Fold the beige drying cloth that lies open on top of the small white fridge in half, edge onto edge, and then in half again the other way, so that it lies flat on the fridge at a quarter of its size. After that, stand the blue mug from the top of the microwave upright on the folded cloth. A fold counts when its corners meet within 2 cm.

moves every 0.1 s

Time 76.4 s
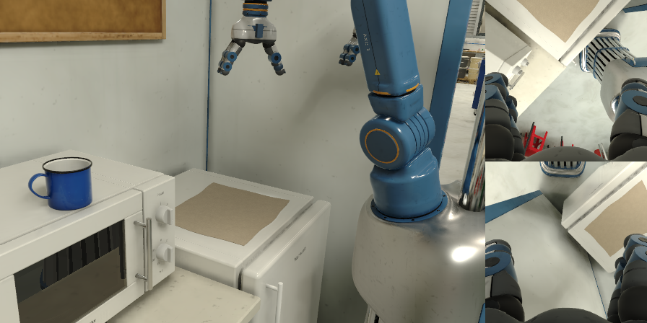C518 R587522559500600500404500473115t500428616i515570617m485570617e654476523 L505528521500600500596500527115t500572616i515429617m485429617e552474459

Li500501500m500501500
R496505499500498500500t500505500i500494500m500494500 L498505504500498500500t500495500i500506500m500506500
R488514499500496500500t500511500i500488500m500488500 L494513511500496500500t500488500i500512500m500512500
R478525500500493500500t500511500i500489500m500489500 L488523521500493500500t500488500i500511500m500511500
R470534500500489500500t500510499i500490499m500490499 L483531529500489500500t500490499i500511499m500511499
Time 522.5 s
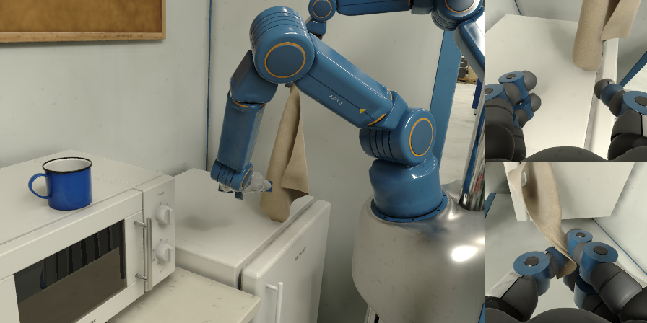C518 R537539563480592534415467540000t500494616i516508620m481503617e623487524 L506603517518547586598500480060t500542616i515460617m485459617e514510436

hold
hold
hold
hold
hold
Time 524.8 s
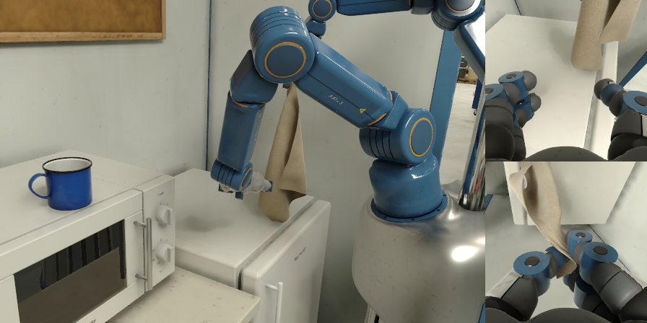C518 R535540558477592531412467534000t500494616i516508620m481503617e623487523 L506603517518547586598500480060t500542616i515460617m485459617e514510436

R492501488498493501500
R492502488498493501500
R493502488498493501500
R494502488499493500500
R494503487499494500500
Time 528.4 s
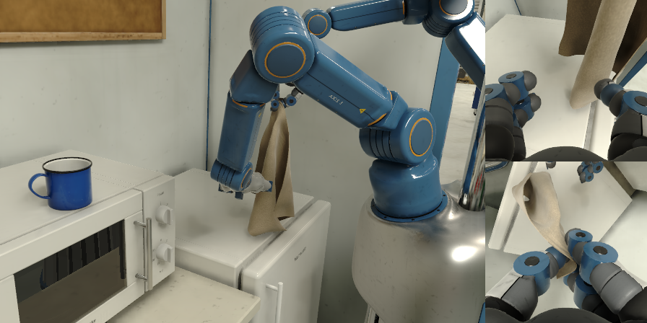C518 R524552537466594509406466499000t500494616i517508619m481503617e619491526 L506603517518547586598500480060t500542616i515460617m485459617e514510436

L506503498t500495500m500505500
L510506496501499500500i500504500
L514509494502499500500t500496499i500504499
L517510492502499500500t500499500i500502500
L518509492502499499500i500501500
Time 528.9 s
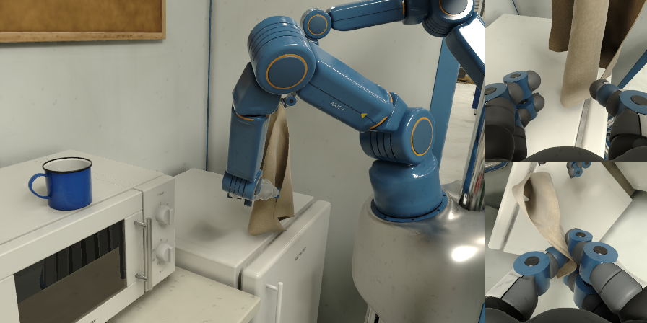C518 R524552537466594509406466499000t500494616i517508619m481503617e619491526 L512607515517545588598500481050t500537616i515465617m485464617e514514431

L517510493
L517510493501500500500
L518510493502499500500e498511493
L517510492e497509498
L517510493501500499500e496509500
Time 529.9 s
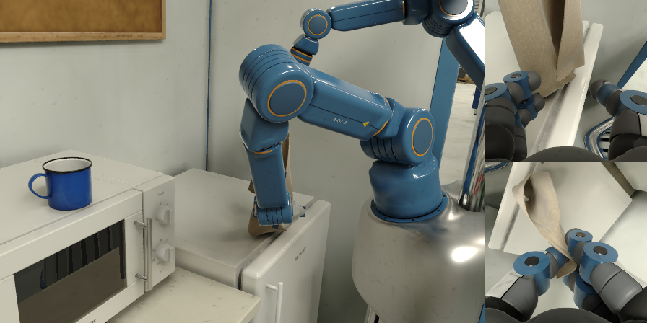C518 R524552537466594509406466499000t500494616i517508619m481503617e619491526 L527615509515541590599500484051t500537616i515465617m485464617e512524426

hold
L500500499
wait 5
L501499500t500499500
L501497502t500495500i500505500m500505500
L501495505
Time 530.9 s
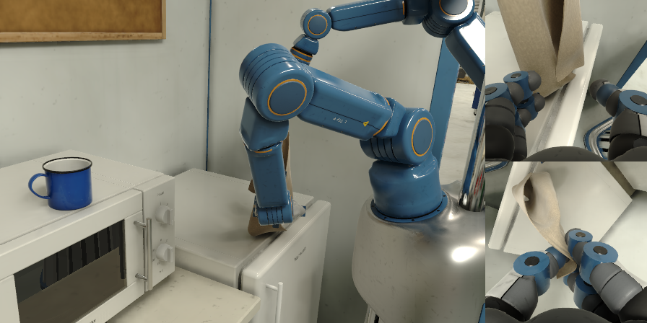C518 R524552537466594509406466499000t500494616i517508619m481503617e619491526 L527615509515541590599500484050t500537616i515465617m485464617e512524426

L501491508t500495500i500505500m500505500
L501488510t500495500i500505500m500505500
L501487511t500498500i500501500m500501500
L501487512t500493498i500505499m500505499
L501487511t500499500i500501500m500501500
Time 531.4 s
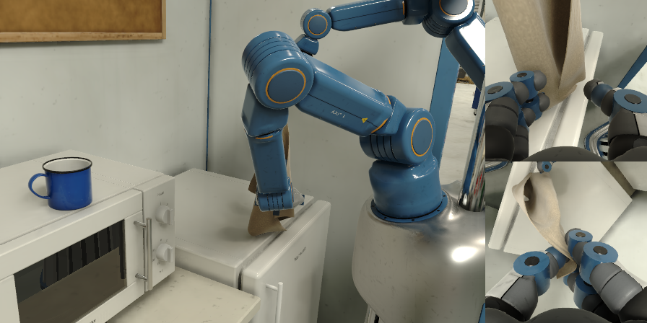C518 R524552537466594509406466499000t500494616i517508619m481503617e619491526 L527609515515541590599500484037t500530616i515471617m485470617e512519429

L502488511t500494498i500505499m500504499
L502490508t500501500i500500501m500501500
L501493506
L500496503t500503501i500499500
hold
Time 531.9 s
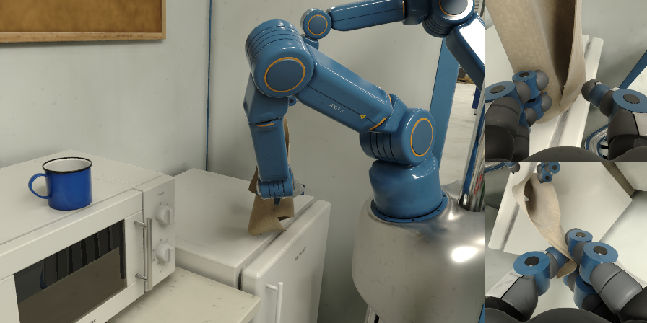C518 R524552537466594509406466499000t500494616i517508619m481503617e619491526 L528605519515541590599500484033t500528615i515472618m485472617e513515432

hold
hold
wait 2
L501499501
L503499502
L505499504
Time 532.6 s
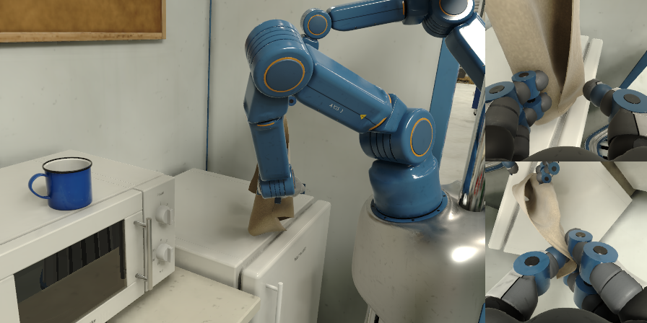C518 R524552537466594509406466499000t500494616i517508619m481503617e619491526 L529604520515541590599500484035t500530616i515472617m485472617e513515432

L506498506
L506499507
L506501508
L505503510
L504504511
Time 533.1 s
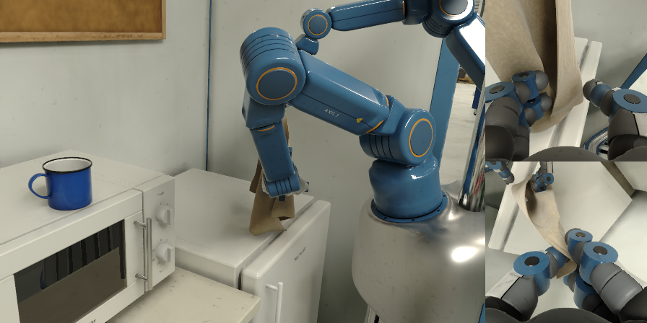C518 R524552537466594509406466499000t500494616i517508619m481503617e619491526 L531605524515541590599500484035t500530616i515472617m485472617e511518433

L504505510
L506506508e493515500
L507506505
L508505504
L506504503
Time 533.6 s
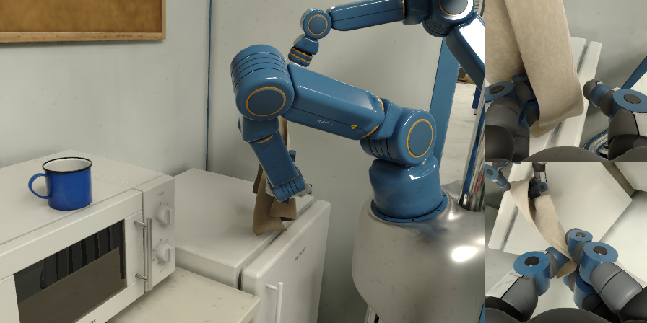C518 R524552537466594509406466499000t500494616i517508619m481503617e619491526 L535608528515541590599500484035t500530616i515472617m485472617e507525434

L504503502
hold
hold
hold
hold
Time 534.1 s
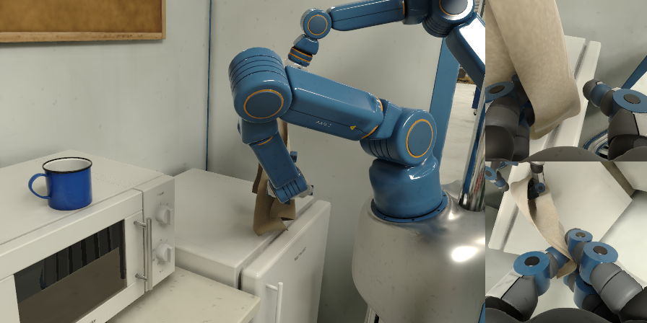C518 R524552537466594509406466499000t500494616i517508619m481503617e619491526 L535609529515541590599500484035t500530616i515472617m485472617e506527435

hold
hold
L500501499501501500500
L500503498501503500500
L500506497502505499500
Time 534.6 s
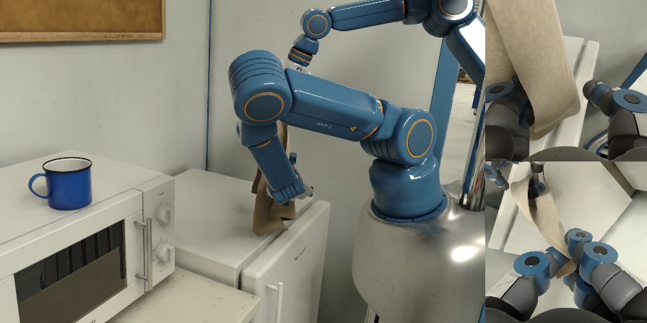C518 R524552537466594509406466499000t500494616i517508619m481503617e619491526 L535609528518540590598500481035t500530616i515472617m485472617e506528434

L499510496503507499500e498514494
L497512496503508499500e497514497
L497512496503508499500e496511502
L498512496503508499500
L498511495503508499500
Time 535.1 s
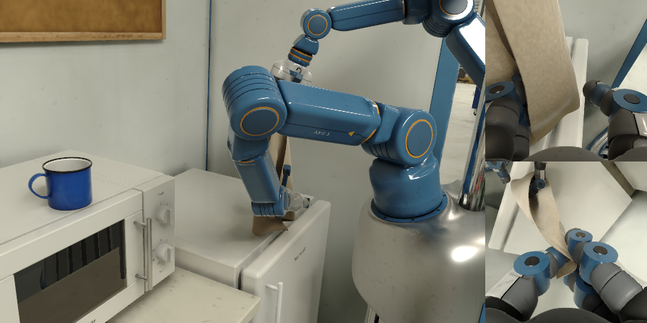C518 R524552537466594509406466499000t500494616i517508619m481503617e619491526 L534616526532534589594500467035t500530616i515472617m485472617e504534434

L498511496503508499500
L498512496503508499500
L498512496503508499500
L499511496502508498500
L500508497502506499500
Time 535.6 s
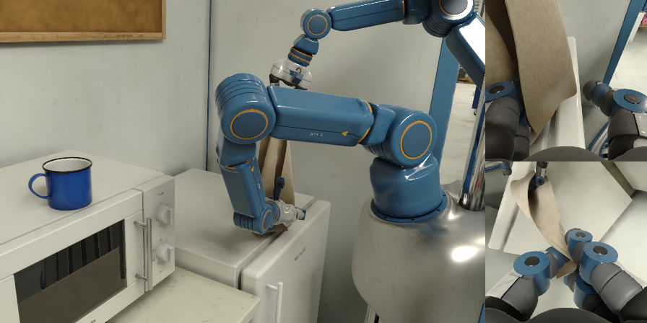C518 R524552537466594509406466499000t500494616i517508619m481503617e619491526 L533622524545528585588500453035t500530616i515472617m485472617e500538442

L500504498501504500500
L500502498
hold
L500500500
hold
hold
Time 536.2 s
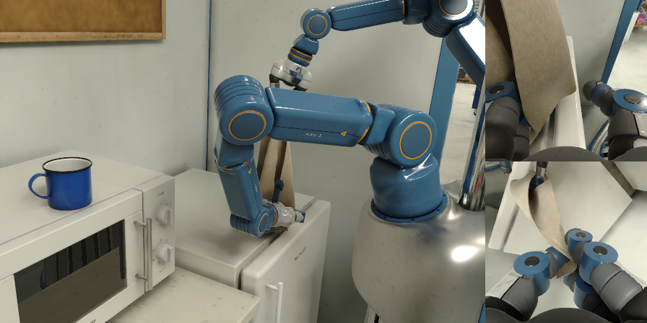C518 R524552537466594509406466499000t500494616i517508619m481503617e619491526 L533623523547528584587500451035t500530616i515472617m485472617e500539443

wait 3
L499500500t500497500i500502500m500502500
Lt500495500i500504500m500504500
L498500500
L497500500t500495500i500504500m500504500
L497500500t500495500i500504500m500504500
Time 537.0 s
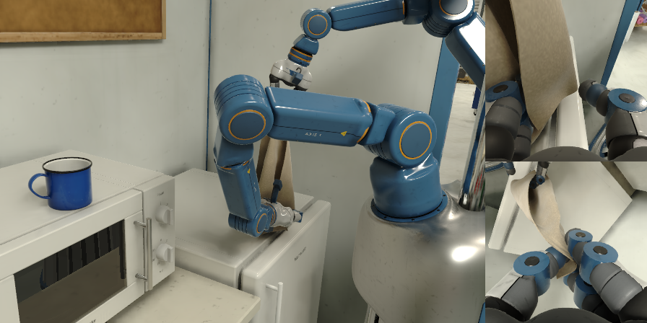C518 R524552537466594509406466499000t500494616i517508619m481503617e619491526 L532623523547528584587500451027t500525616i515476617m485475617e500539444

L497500500t500495500i500504500m500504500
L497500501t500495500i500504500m500504500
L497500501t500495500i500505500m500504500
L498500500t500495500i500505500m500504500
L498500500t500495500i500505500m500504500
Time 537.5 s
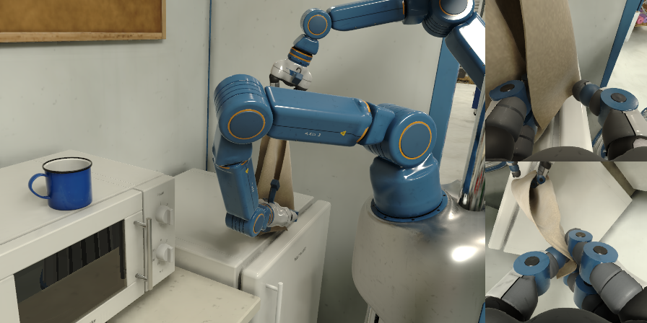C518 R524552537466594509406466499000t500494616i517508619m481503617e619491526 L530624523547528584587500451014t500518616i515482617m485481617e500539444

L499500500t500495500i500505500m500505500
Lt500495500i500505500m500505500
Lt500495500i500507503m500505500
Lt500495500i500507502m500506503
Lt500494500i500508500m500506502
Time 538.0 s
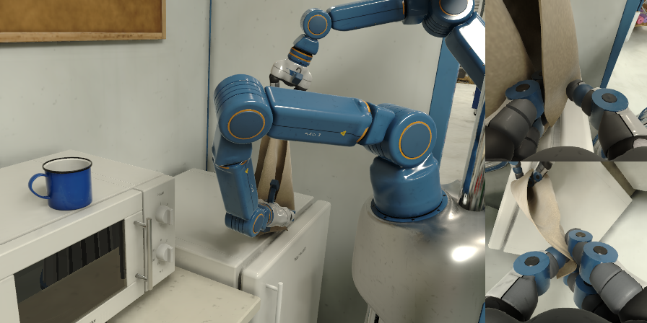C518 R524552537466594509406466499000t500494616i517508619m481503617e619491526 L530624524547528584587500451003t500512616i515487621m485486619e500539444

Lt500494499m500507500
Lt500494500i500506498m500507498
hold
Lt500498499
Lt500499498m500504498
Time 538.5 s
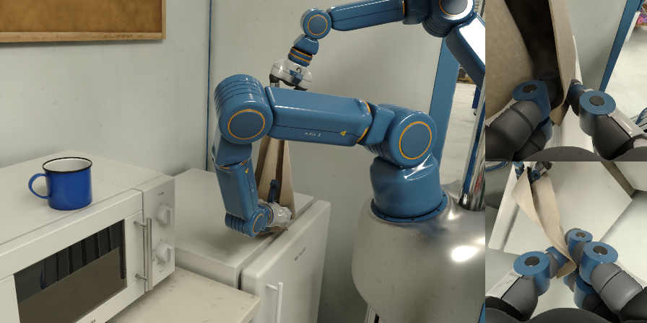C518 R524552537466594509406466499000t500494616i517508619m481503617e619491526 L530624524547528584587500451000t500507617i516491620m485490620e500539444

hold
Li499499500
Lt500495497i499501499m500501499
Lt500489493i499506497m500506497
Lt500484489i499511494m500511494
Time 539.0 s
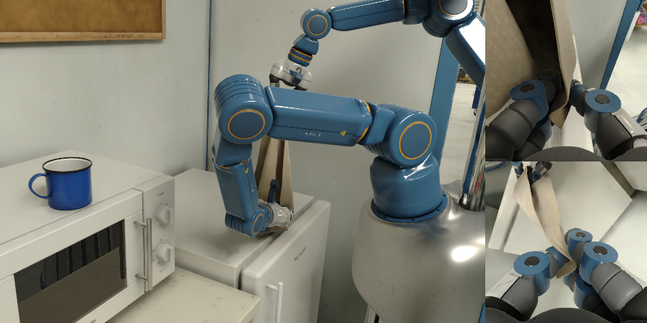C518 R524552537466594509406466499000t500494616i517508619m481503617e619491526 L530624524547528584587500451000t500507616i516492620m484491619e500539444

Lt500483488i499513493m501513493
hold
Lm502512493
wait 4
R502499502 L499499499
R503499504499501500500 L498498498499500501500
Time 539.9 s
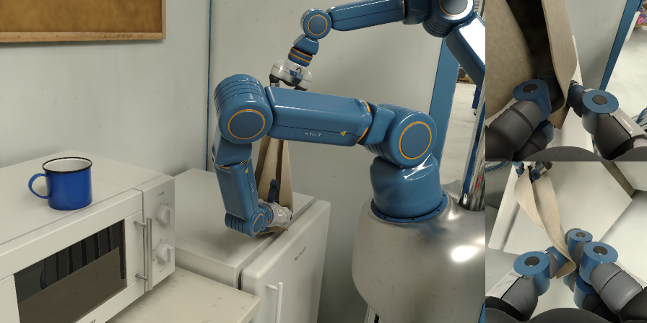C518 R525552538466594509406466499000t500494616i517508619m481503617e619490526 L530623523547528584587500451000t500505616i517492620m483493619e500539444

R504499506499502500500 L497497498497500502500
R506499508499503499500 L496495497495501503500
R508498511499504498500 L495493496494501505500
R510498514499505498500 L494491496493501506500
R513499516499505498500 L492488495491501506500
